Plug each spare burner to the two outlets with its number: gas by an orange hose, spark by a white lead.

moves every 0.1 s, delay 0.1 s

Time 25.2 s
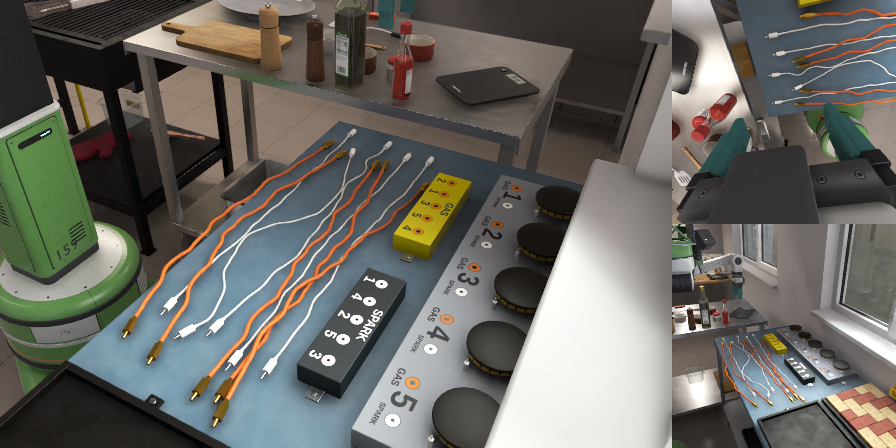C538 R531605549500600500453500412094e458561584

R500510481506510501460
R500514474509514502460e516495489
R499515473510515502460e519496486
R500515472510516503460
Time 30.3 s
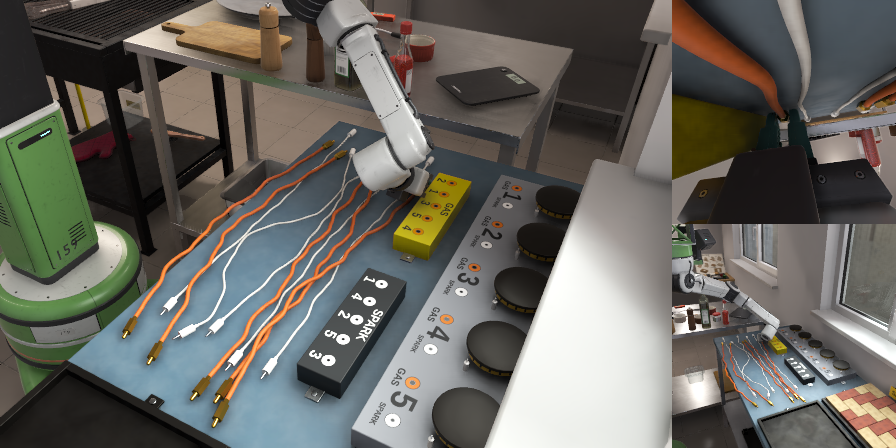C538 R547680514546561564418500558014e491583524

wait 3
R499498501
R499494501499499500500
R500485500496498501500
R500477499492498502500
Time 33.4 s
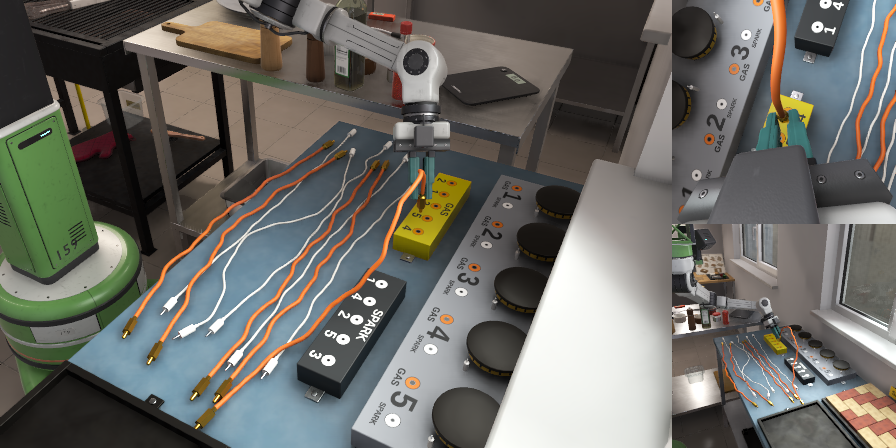C538 R540658469502583444400502500013e472598550

R499512498
R499504499500500500500
hold
hold
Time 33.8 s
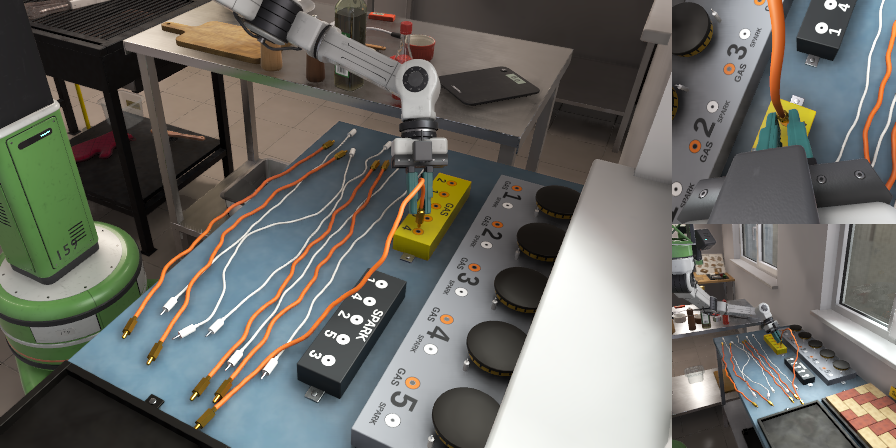C538 R539665467502579438400500497013e470603547

hold
R500503501
R500507501
R500508500
R500506500
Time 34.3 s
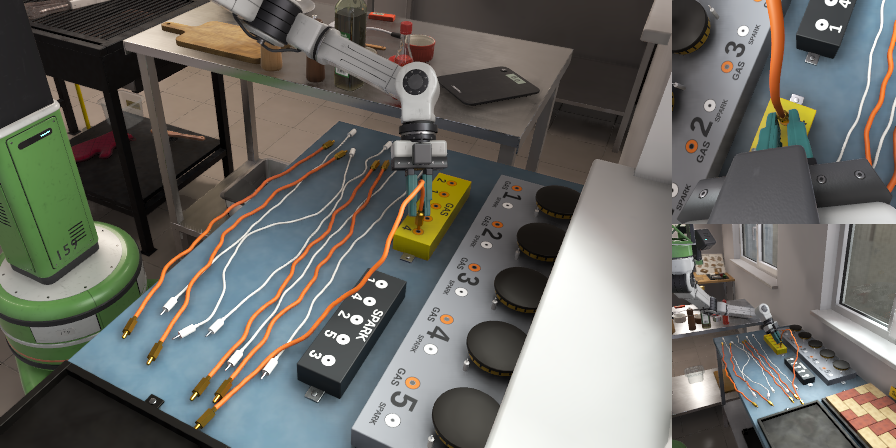C538 R539667467502579438400500497013e470603547

R500506500
R500506500
R500505500
hold
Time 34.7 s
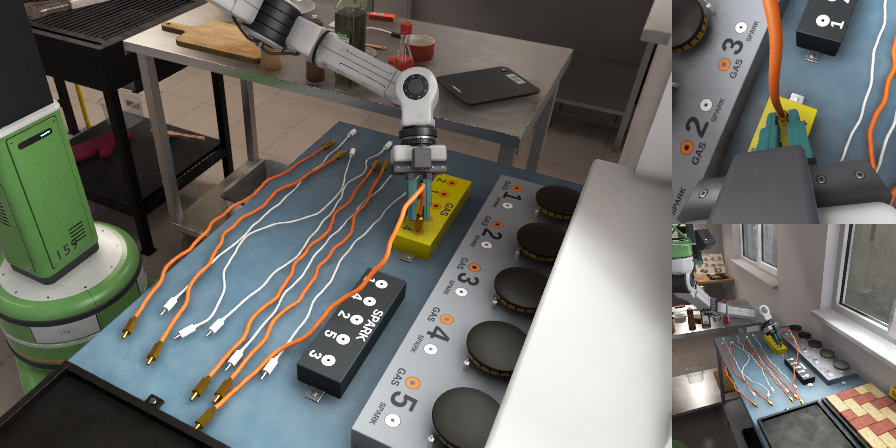C538 R539669467502578438400500497013e470604546

hold
R500505500
R499509501500500499500
R499511501
R499513501
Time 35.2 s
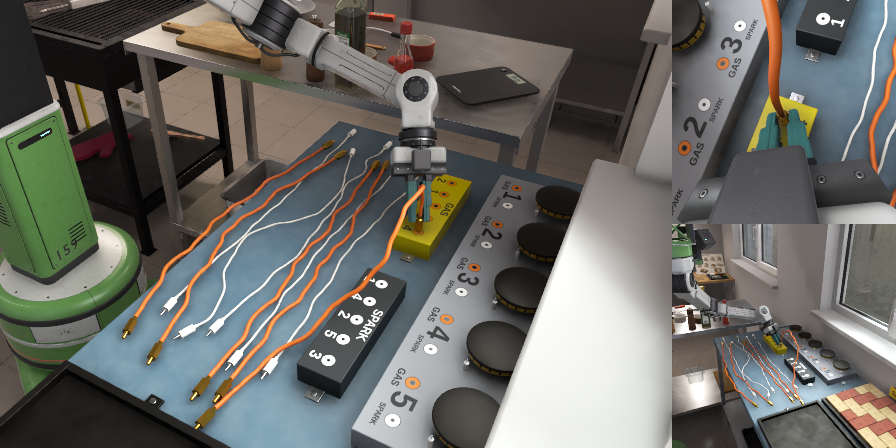C538 R539669467502578437400501497013e469605545

R499512501
R499515501
hold
R498515501504499500500
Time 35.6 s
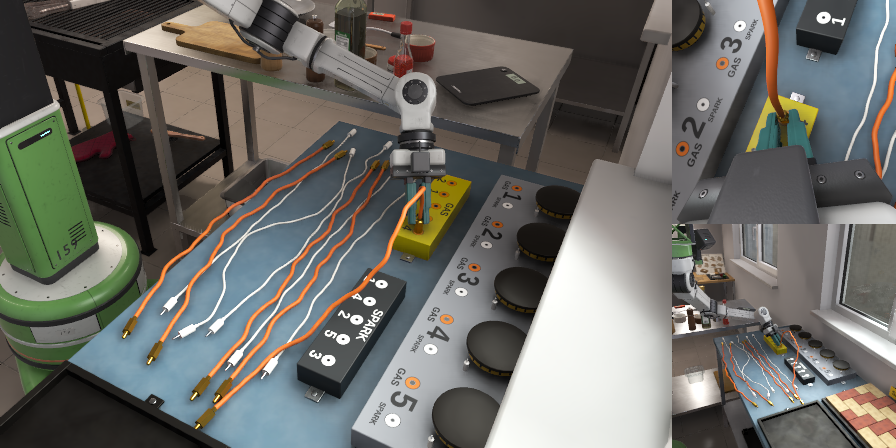C538 R539670467503576436400501497013e468607544

hold
R498515501504500500500
hold
hold
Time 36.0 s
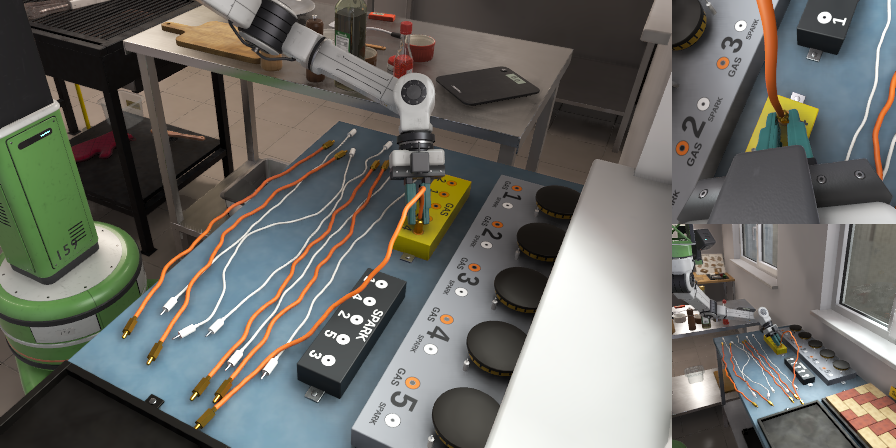C538 R539671467503576435400502497013e468607545

hold
R499506501
R500499501504500502500
R500498501
hold
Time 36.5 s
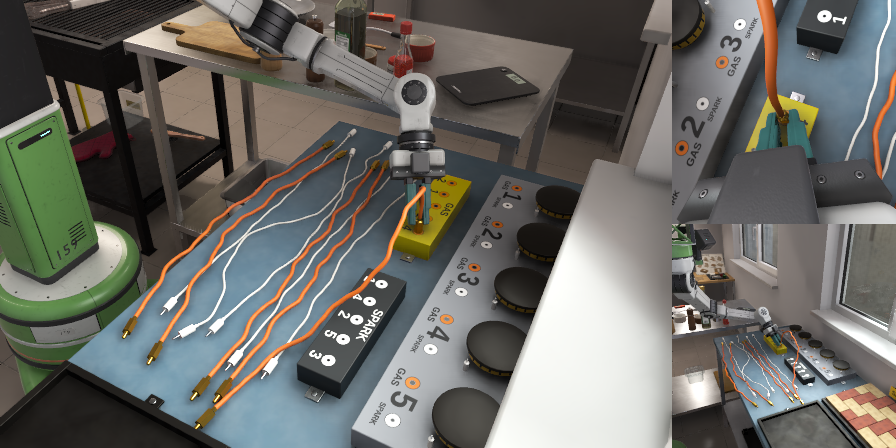C538 R539671467503578437400501497013e468607545

R500498501
hold
hold
R500498501500500500510
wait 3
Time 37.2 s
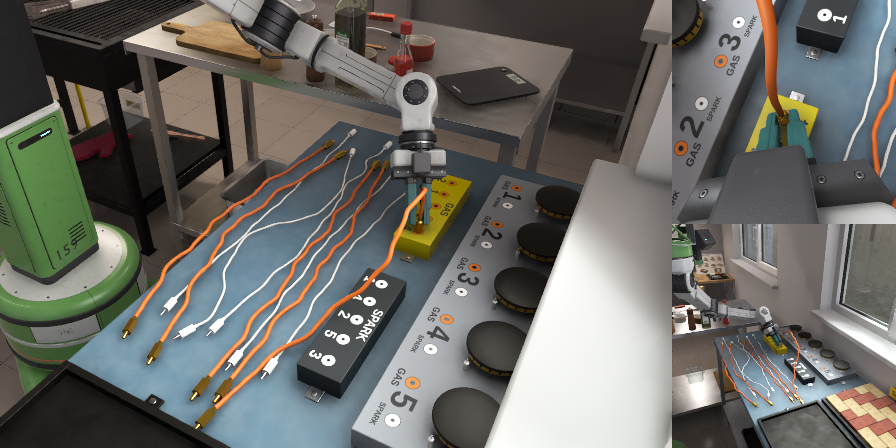C538 R539671467502578438400500497013e469606544

hold
hold
hold
hold
R499489506e501493510
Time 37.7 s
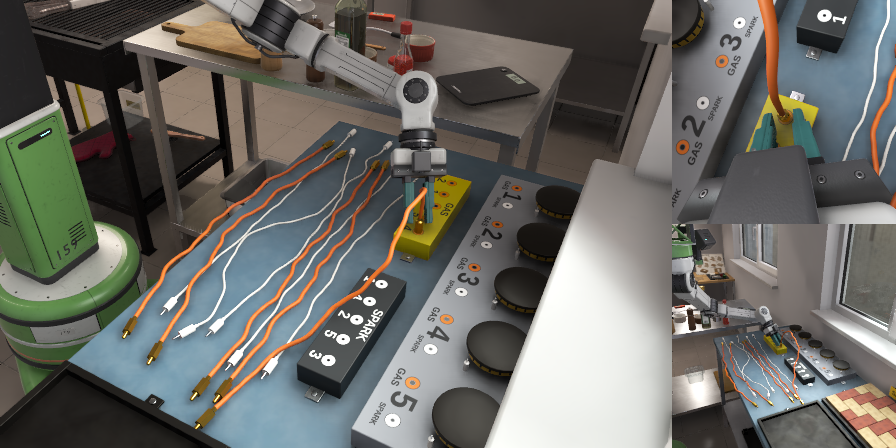C538 R540670467502578438400500497023e469606545

R497477512
R494466519501497503500
R490462522502494507500
R485461525503490510500
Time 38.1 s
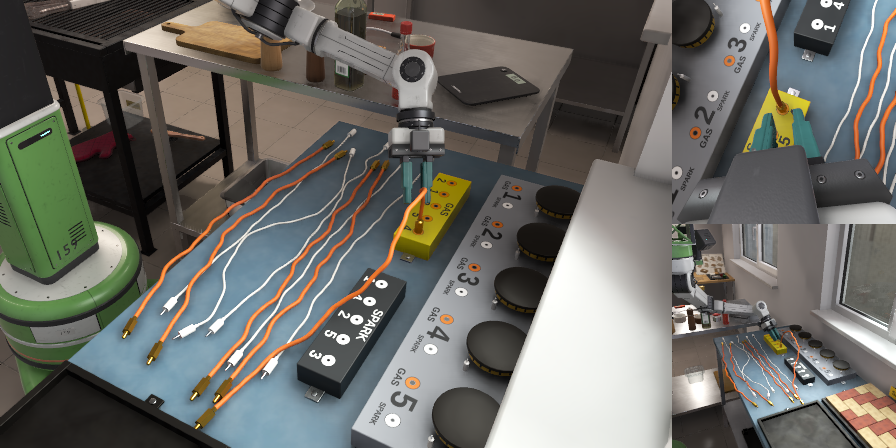C538 R538660473502579439400497494023e468602551

R479464525504488513500e491479531
R473469524504487514500e488480530
R468474524504487515500e484484529
R464480523503486515500e479489527
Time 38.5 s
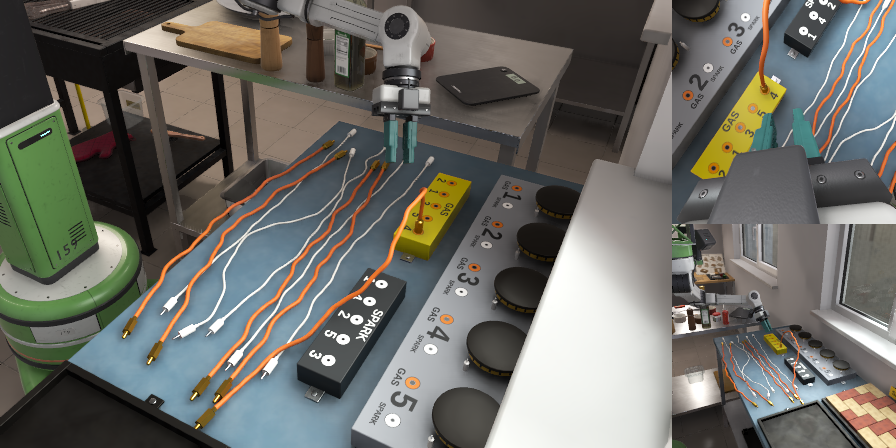C538 R529646483498582443405481476023e464594564

R460486522503486515500e476492526
R458491521504487514500
R456495519504487514500
R454497515504487515500
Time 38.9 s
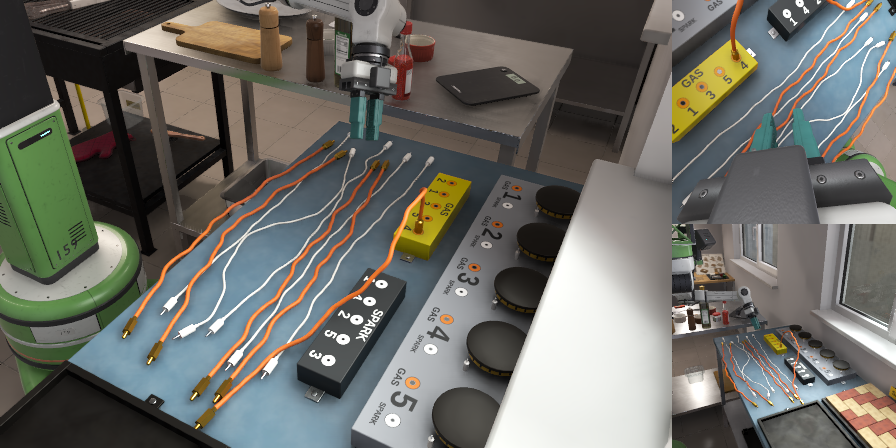C538 R512640493493584447417465456023e454590575

R453499511504486515500e473498517
R453500502504486515500e477498513
R454500493503487515500e483500508
R458501480503487514500
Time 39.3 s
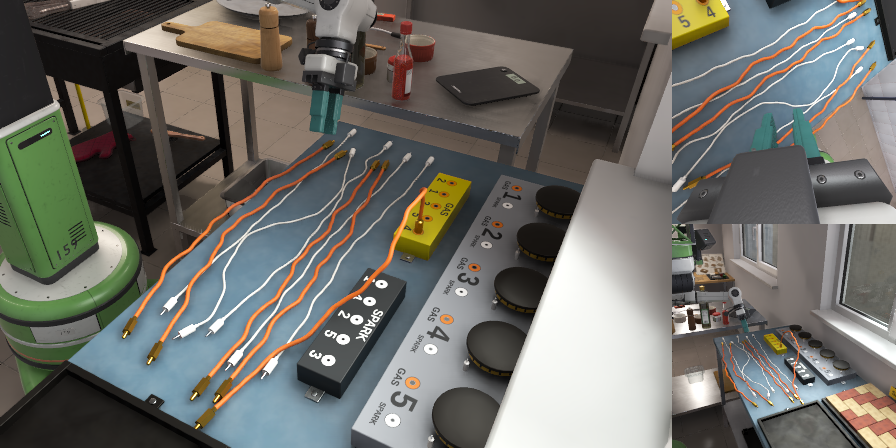C538 R493640495486585449436453439023e443590582

R465501470504487514500
R472500461504487515500
R479500457504486515500
R484500455504486514500
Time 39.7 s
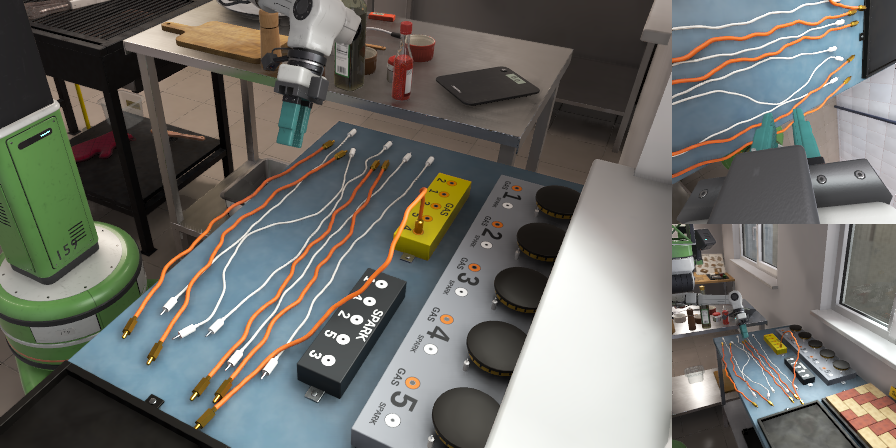C538 R479640482478584450460446426023e444592580

R489499454504486514500e531510473
R492499453503486514500e532510469
R495500452503486514500e530511466
R497500452504486514500e528511464
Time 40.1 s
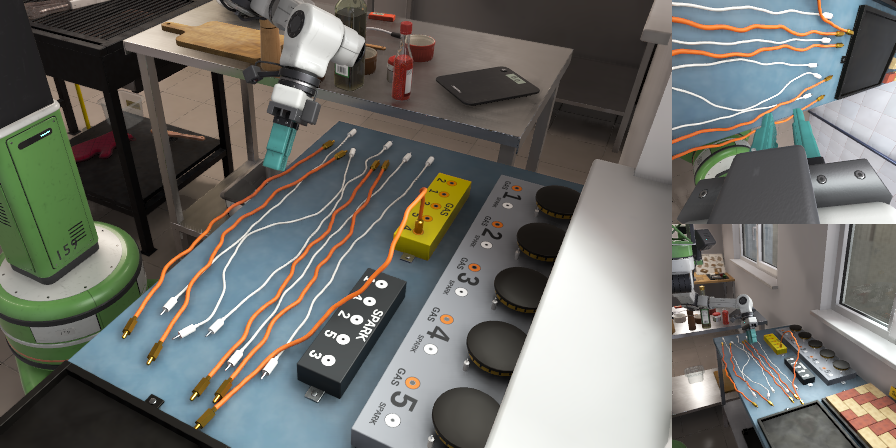C538 R475640463472582450487445418023e456597569

R497500452504486514500e526511462
R498500452504486513500e523511462
R498501452503486513500e519511461
R498503452503486514500e516510461
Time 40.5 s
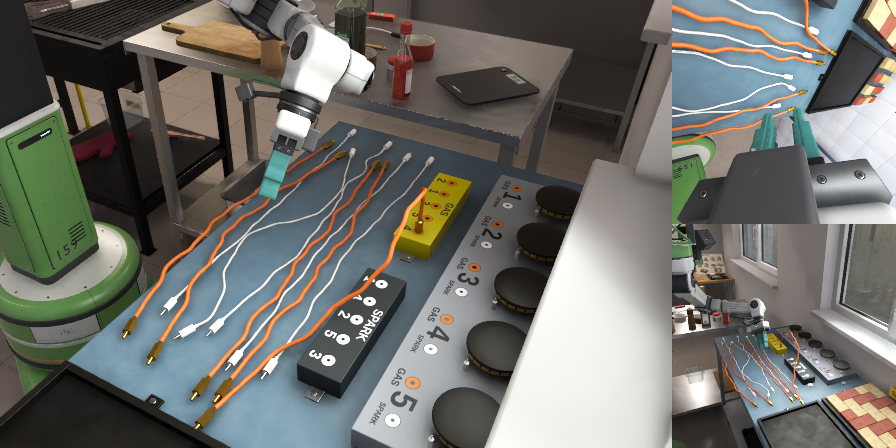C538 R474640443466578448514450415023e467601553

R498505453503486514500
R498507453504486513500
R497509453504486513500
R496512454503486514500
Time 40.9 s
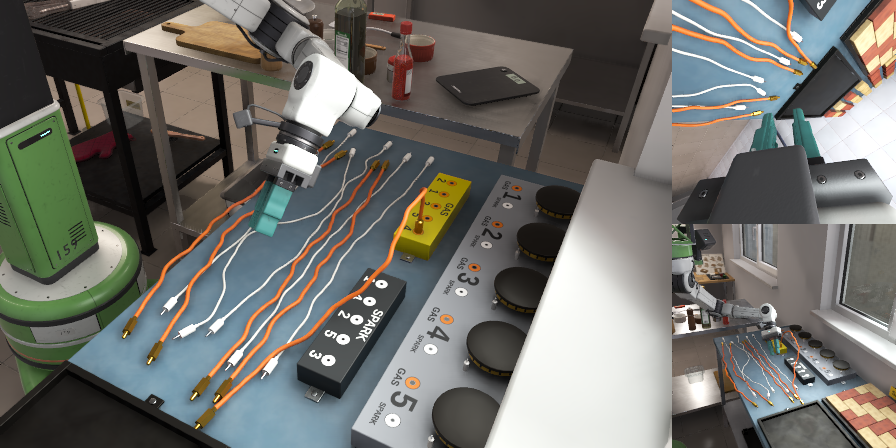C538 R473643423461574445540460417023e474605536

R496515455503486514500e501510464
R495518457504486513500e500510465
R495522458504486513500e496511466
R493526461503485513500e491515468
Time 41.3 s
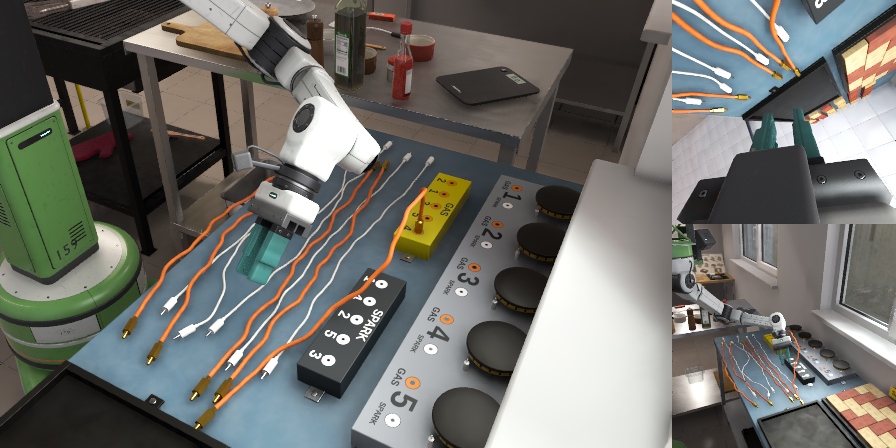C538 R471650404457569441562475426023e475610520

R493529465503485513500e487515471
R492533470503486513500e485516474
R493535475503487512500
R494530482502490509500
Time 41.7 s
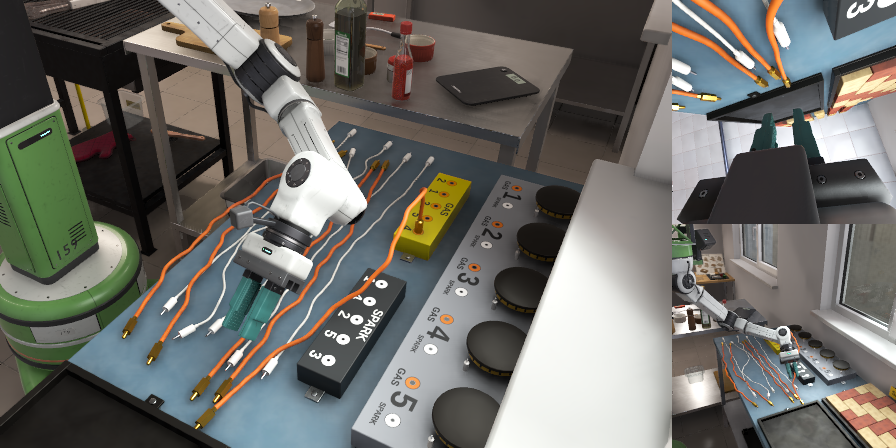C538 R468662390456563436579493439023e470616507

R496522489502493505500
R498512495
hold
hold
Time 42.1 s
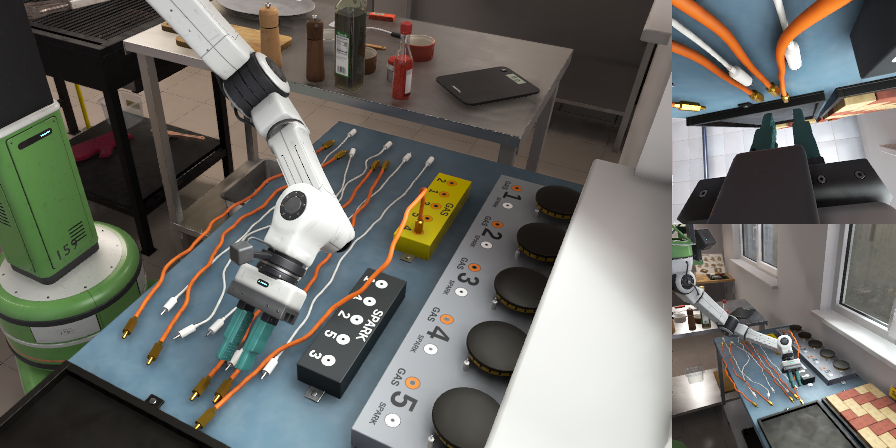C538 R466670386457562434584500446023e466620502

hold
hold
R492506487499500501500
R484513474
R480517470
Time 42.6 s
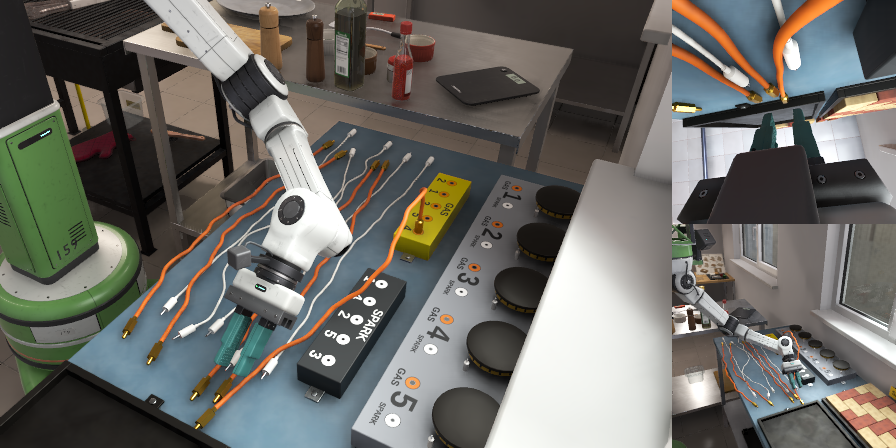C538 R464672383457561434584500446023e465620500

R485516476
R489514484
R493512490
R497508495
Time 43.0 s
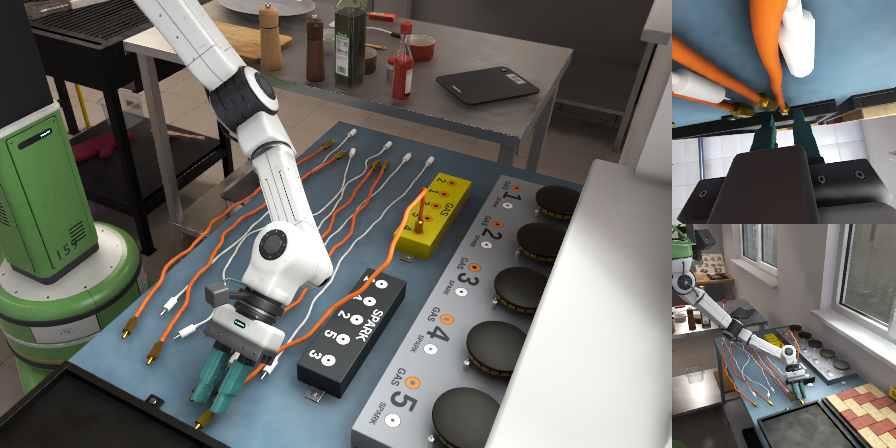C538 R458678374457561434584500446023e461621490

R499506498
hold
R500501500
R500500500500500500477
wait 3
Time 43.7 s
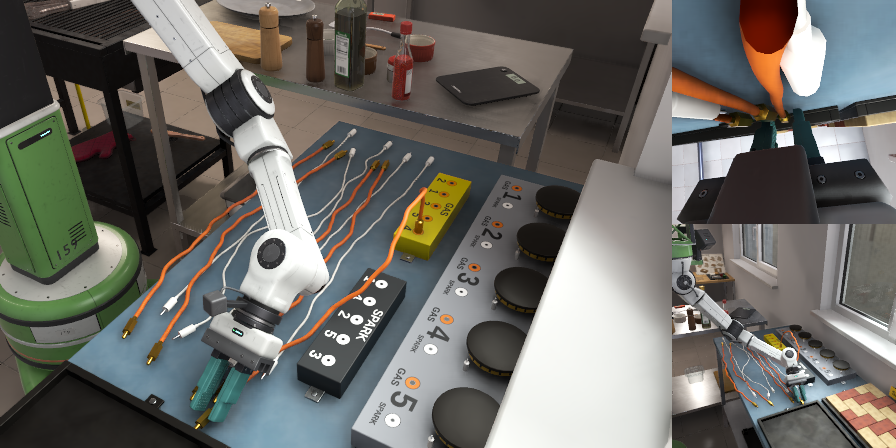C538 R458680373457561434584500446023e460621488

hold
hold
hold
hold
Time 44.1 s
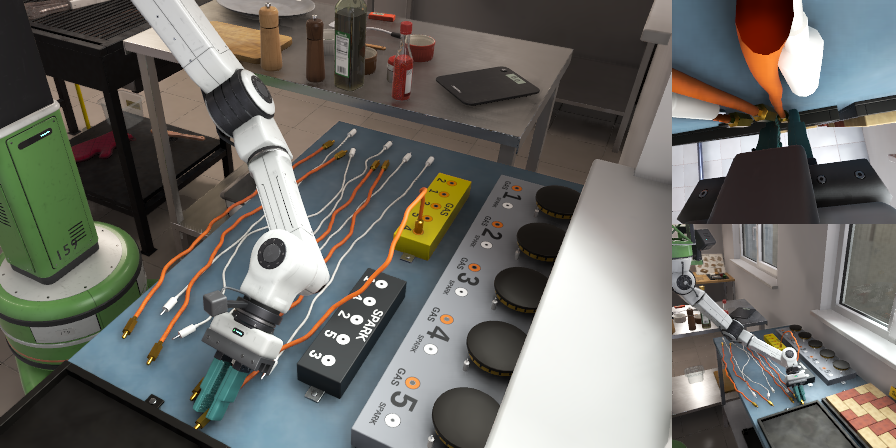C538 R458680373457561433584500446013e460621487

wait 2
R499498500
R500493500e506496503
R501483500501501498500
R502474501503502495500
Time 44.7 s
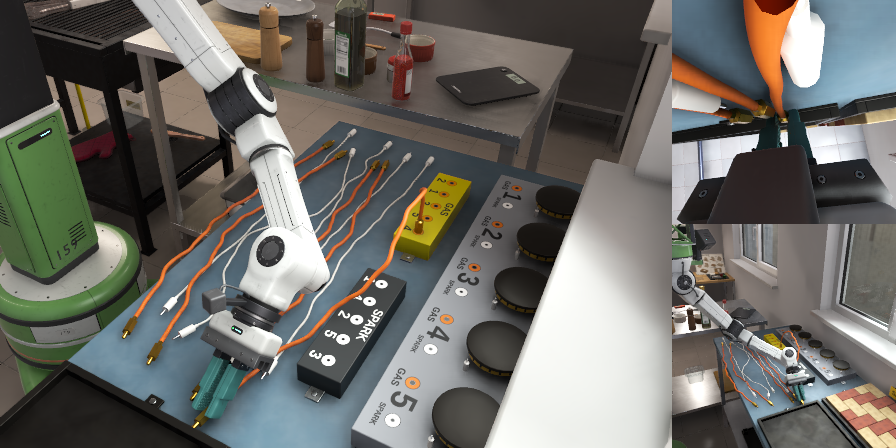C538 R458679373457561434584500446013e461621488

R504465502506504491500
R509459504509506488500
R515457507510507486500e539457494
R520459510510507485500e536454493
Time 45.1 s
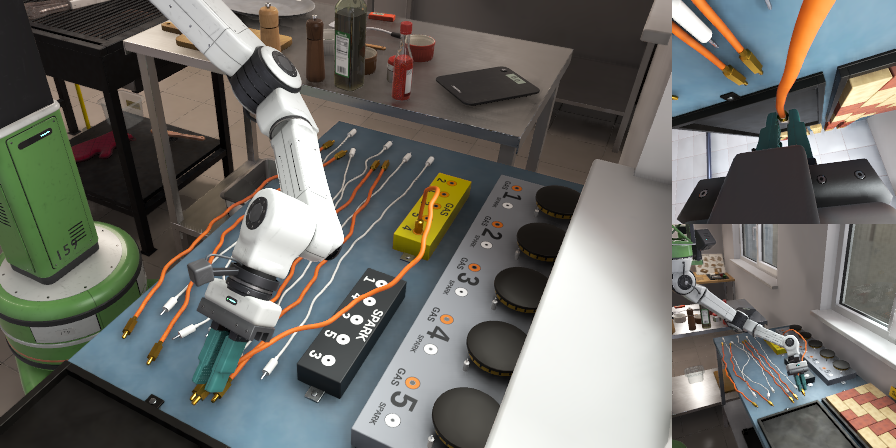C538 R460664374463573443580494440013e472612489

R526463512510507485500e531455493
R530468514511507486500e525457492
R535474516511507486500e521460493
R538479517510507485500e518462495
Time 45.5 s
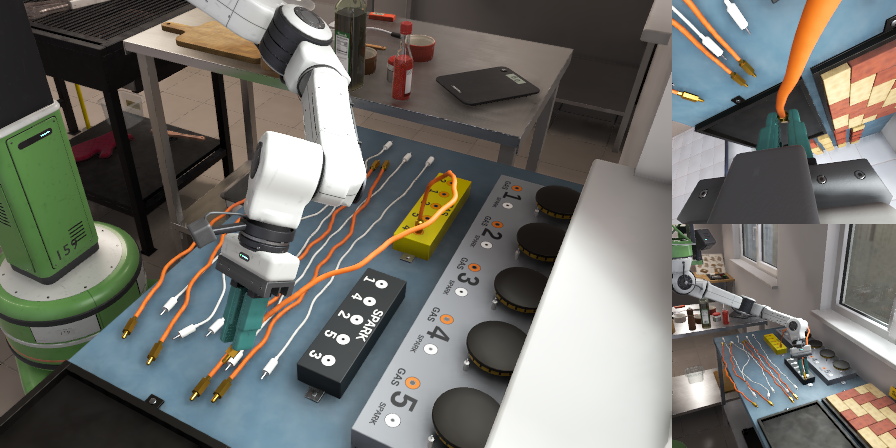C538 R472649379475587458572487431013e485593487

R540485518510507485500
R542488519510507485500
R543492519511507485500
R543495519511507485500
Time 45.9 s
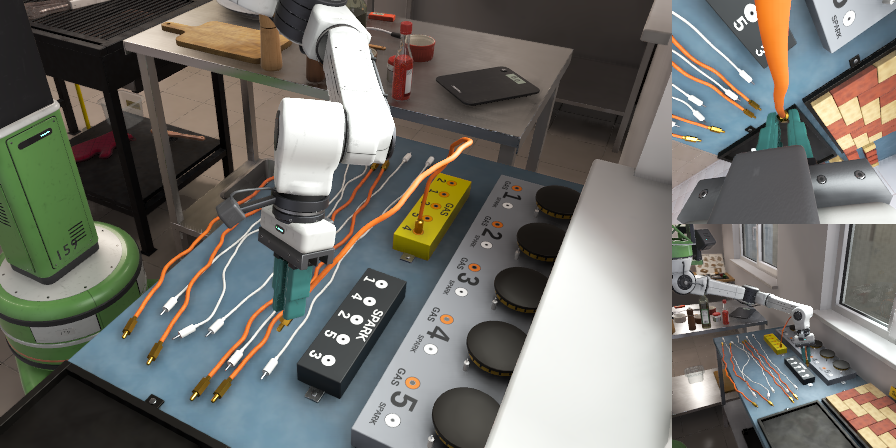C538 R489643387491596473561483422013e491579485

R543497519510507485500
R543498519510507485500e505478496
R543500520510507485500e504480495
R542501519510507485500e503482495
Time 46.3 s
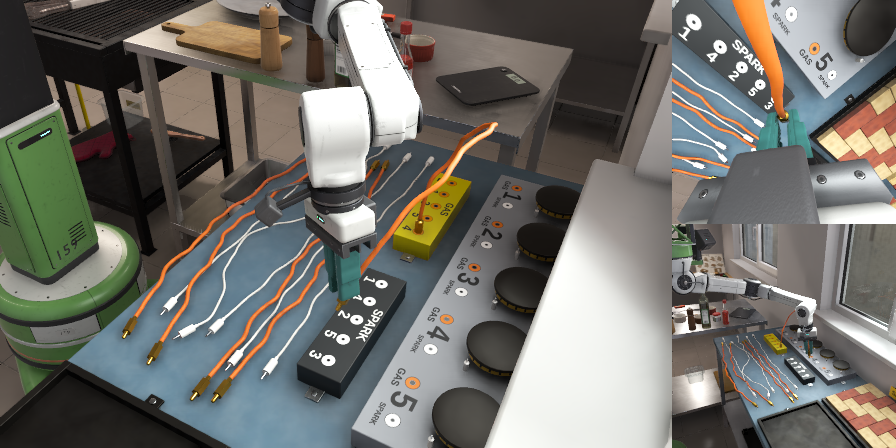C538 R507643395510599487549484414013e493570483

R542503519510507485500
R542505519510507484500
R542509519511507484500
R541513518510507485500
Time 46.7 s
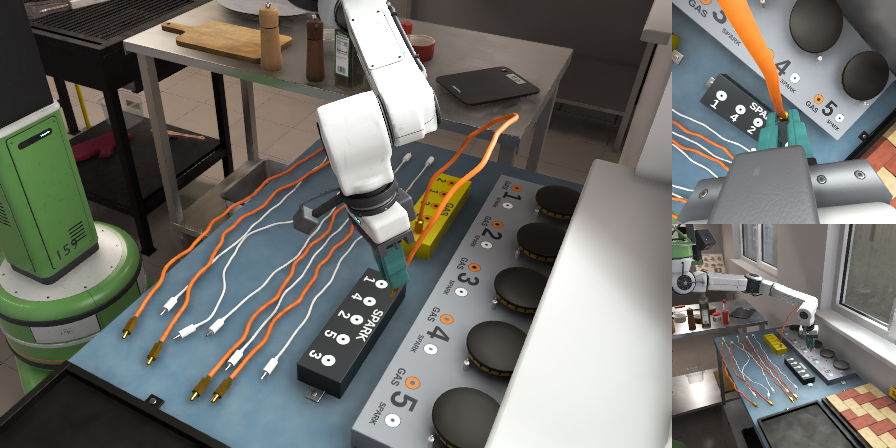C538 R525644403531595500536488408013e494565482

R538520517510507485500
R534526516510507485500e494508487
R526531512510506486500e491512482
R518533508508506487500e489517481
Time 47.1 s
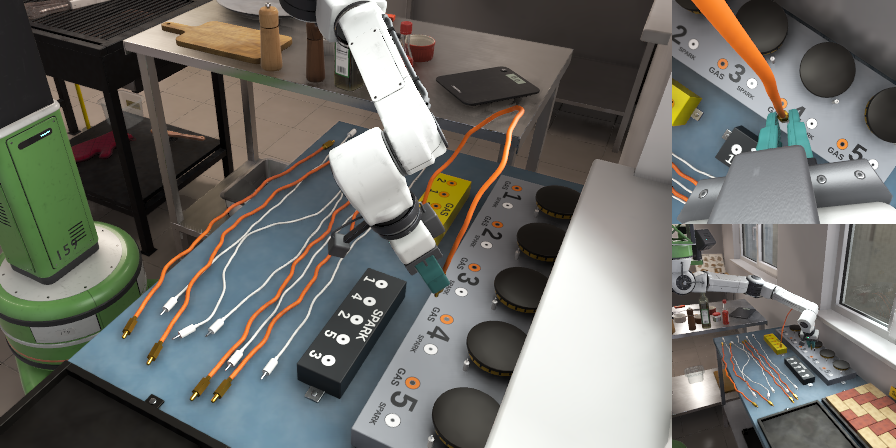C538 R540653410550586509525496403013e493566478

R509530504505504491500
R503523502
R500513500
R500504500500500500500
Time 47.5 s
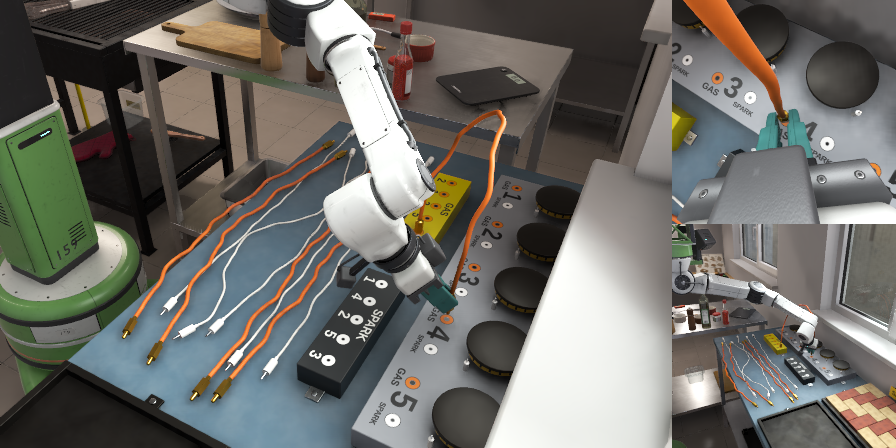C538 R544665412559579512521500402013e488573472

hold
hold
R499500500
hold
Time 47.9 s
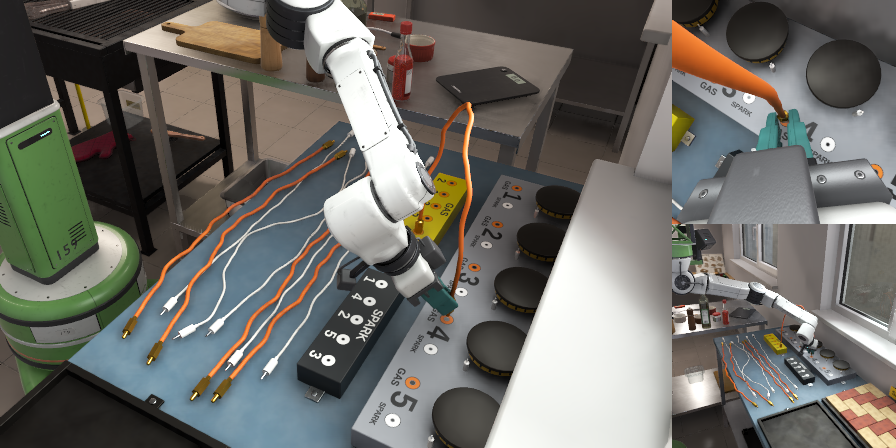C538 R544665411559579512520500402013e488574471

hold
R499501500
R499503499
R500505499
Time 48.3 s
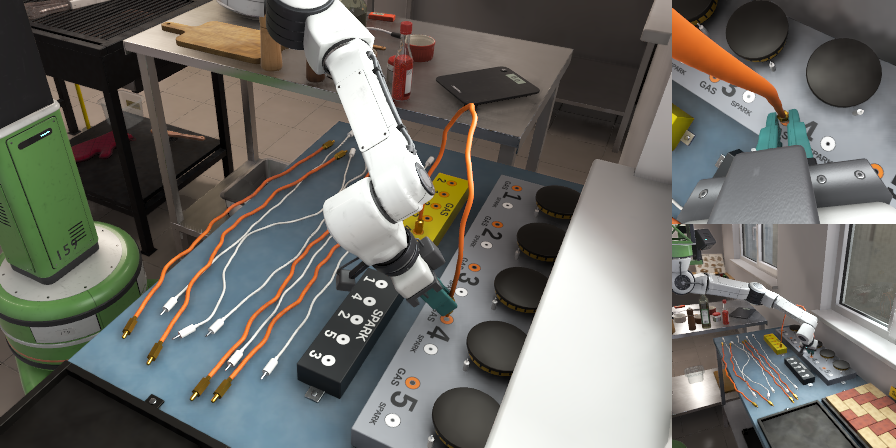C538 R544666411559580512521500402013e488574471

R500506500
R500506500
R499506500
hold
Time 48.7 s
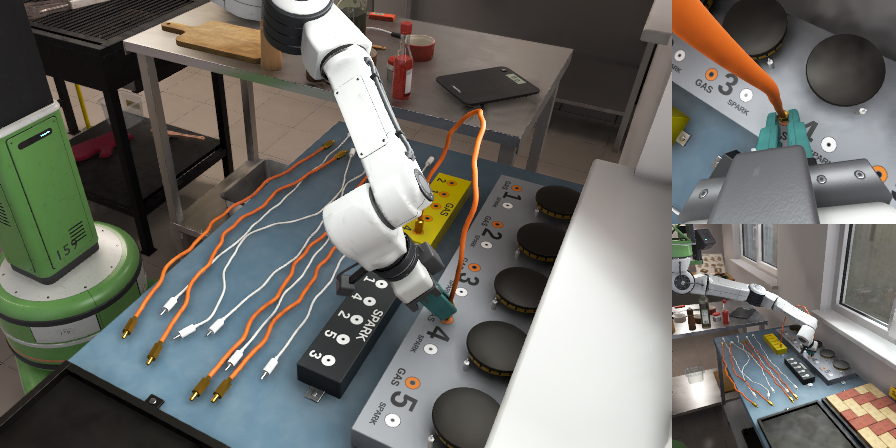C538 R544668411560579512521500402013e487576470

hold
hold
hold
hold
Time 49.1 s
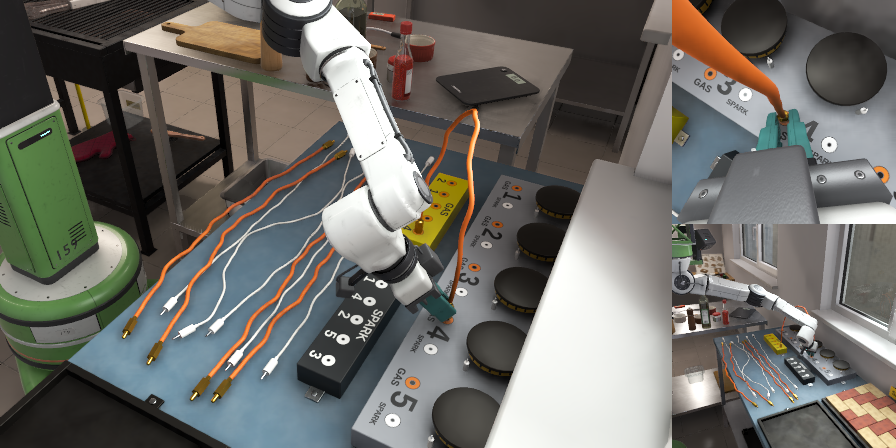C538 R544668411560579512520500402013e487576470

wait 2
R499506500500500500500
R498510500499500499500
R497512500
R497514501
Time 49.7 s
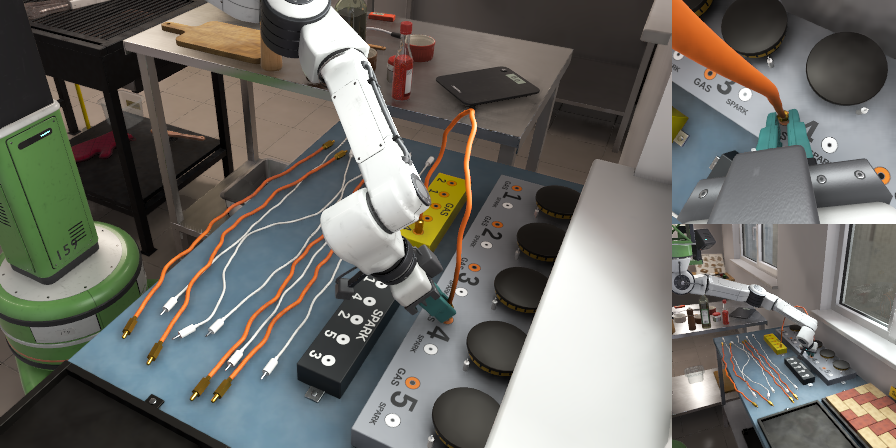C538 R544669411561579513521500402013e486577469

R497516501
R497515501500500501500
hold
R496515500
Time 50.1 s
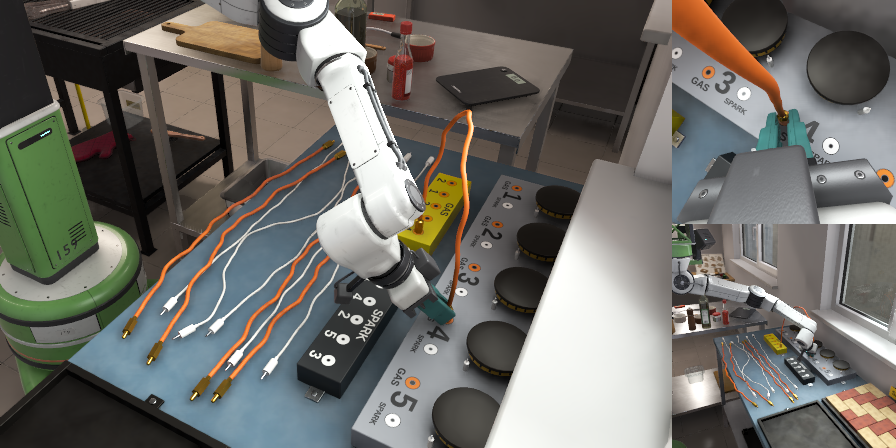C538 R544670411563576512521498402014e485578469

R496514500499501504500
hold
hold
R498505500500500505500
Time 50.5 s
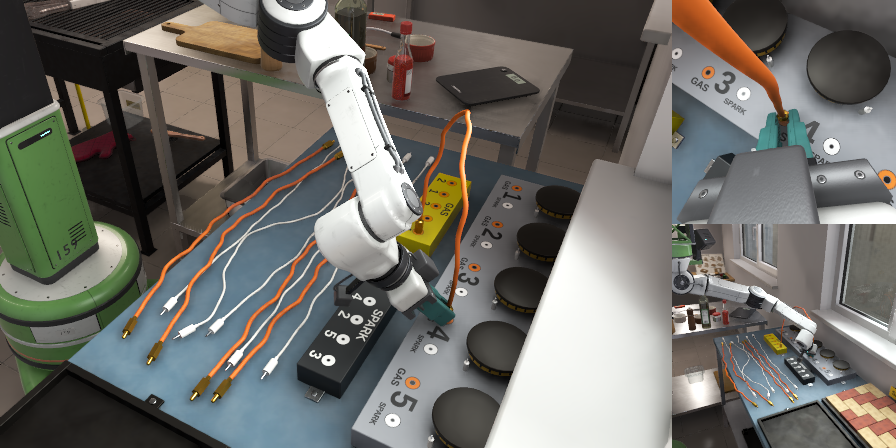C538 R544671411564576512521498402013e485578469

R499499500500500506500
R499497500
hold
R499497500500500501500
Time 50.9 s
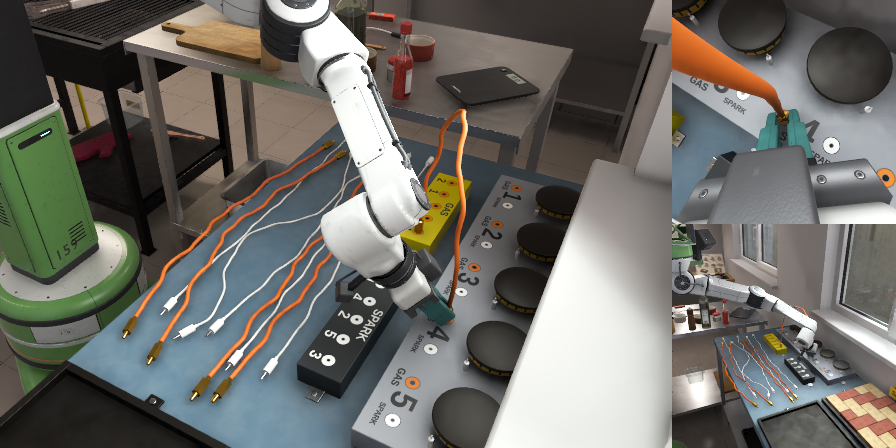C538 R544670411560579512521500402013e486578470

hold
hold
R499497500500500500510
hold
hold
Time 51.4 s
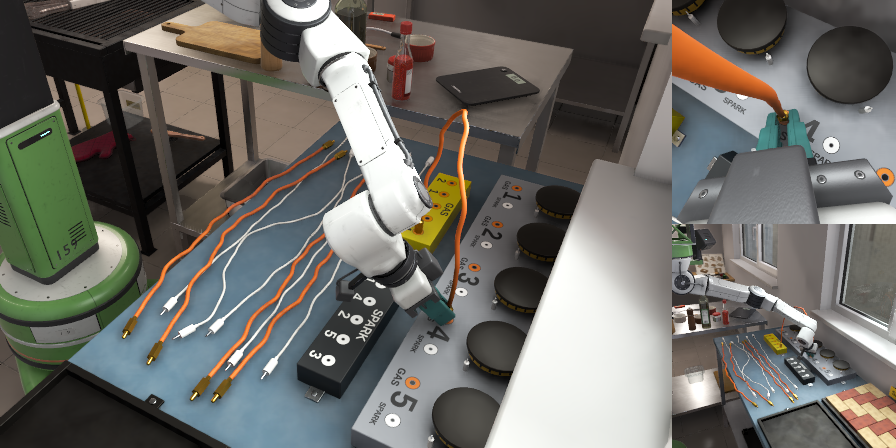C538 R544670411559579512520500402013e486578470

hold
hold
R500500500
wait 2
R494489499e505489502
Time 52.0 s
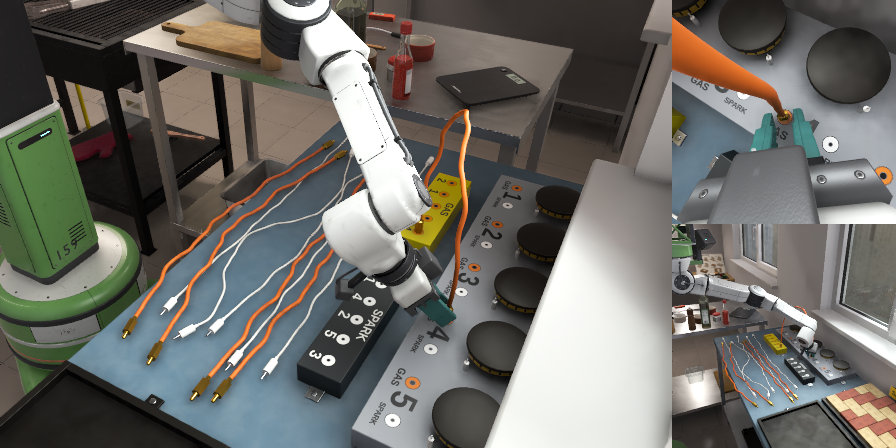C538 R543670411559579512520500402023e486578470

R488476498500501500500e511479507
R483464497499504503500e516471516
R479458497499507506500
R478454496499511508500
